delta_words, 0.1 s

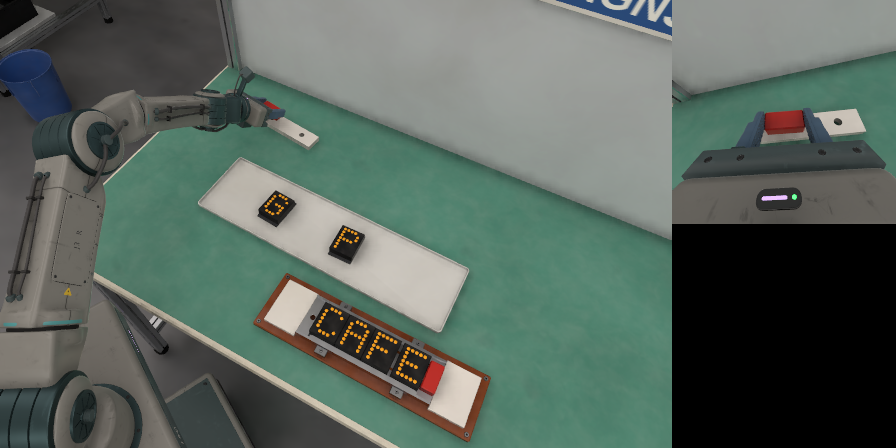R -137 837 900, 50 57 65, 79 0 -61, 55. Base. Camera 900, 3 84 55, 100 -4 0

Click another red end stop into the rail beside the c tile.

R right 8 up 16 near 42 cw 6 close 11 B500500500
